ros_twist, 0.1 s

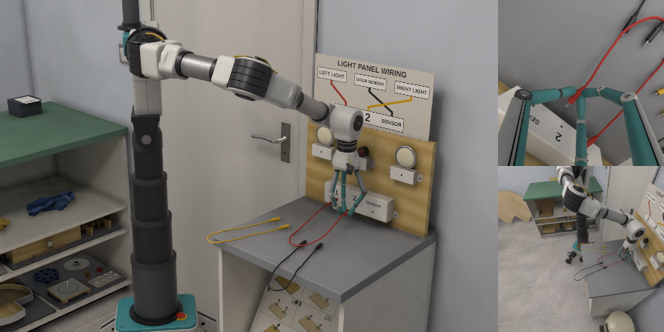R 602 -340 64, 2 1 -100, -80 60 -1, 6, tips 0 -16 199, 6 3 198, -5 3 198. Base. Camera 101 -2185 927, 10 93 -35, 99 -11 0

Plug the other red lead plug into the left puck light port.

twist: {linear: {x: -0.116, y: 0.105, z: 0.112}, angular: {x: 0.09, y: -0.09, z: -0.06}}
gripper: {position: 0.000}
thumb: {thumb_x: 0.000, thumb_y: 0.000, thumb_z: 0.000}
index: {index_x: 0.000, index_y: 0.000, index_z: 0.000}
middle: {middle_x: 0.000, middle_y: 0.000, middle_z: 0.000}
cmd_vel: {linear: {x: 0.000, y: 0.000}, angular: {z: 0.00}}
